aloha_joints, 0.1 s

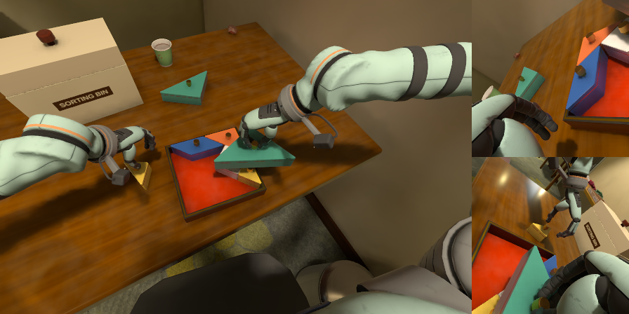R joints 83 86 -75 136 98 -47 19, 398 -153 148, 0 0 -100, 42 91 0, 9, tips 13 26 105, 18 49 105, 3 46 106. L joints 59 55 -52 126 70 -84 69, 464 93 89, 0 -1 -100, -82 57 -1, 40, tips 12 -13 105, 18 -66 105, 4 -66 105. Torso joints 184. Base. Head -16 49. Camera 170 -22 524, 47 -19 -86, -28 -96 6
[1.029, 0.958, -0.910, 2.203, 1.219, -1.461, 1.205, 0.50, 0.012, -0.013, 0.105, 0.018, -0.066, 0.105, 0.004, -0.066, 0.105, 1.457, 1.499, -1.315, 2.375, 1.716, -0.828, 0.334, 0.11, 0.013, 0.026, 0.105, 0.018, 0.049, 0.105, 0.003, 0.046, 0.106, 0.184, 0.000, 0.000, 0.000, -0.286, 0.847]

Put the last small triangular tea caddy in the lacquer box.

[0.981, 1.022, -0.896, 2.243, 1.194, -1.466, 1.256, 0.50, 0.012, -0.012, 0.105, 0.018, -0.066, 0.105, 0.004, -0.066, 0.105, 1.492, 1.363, -1.312, 2.395, 1.703, -0.877, 0.363, 0.00, 0.013, 0.033, 0.103, 0.017, 0.044, 0.104, 0.004, 0.045, 0.104, 0.184, 0.000, 0.000, 0.000, -0.283, 0.845]
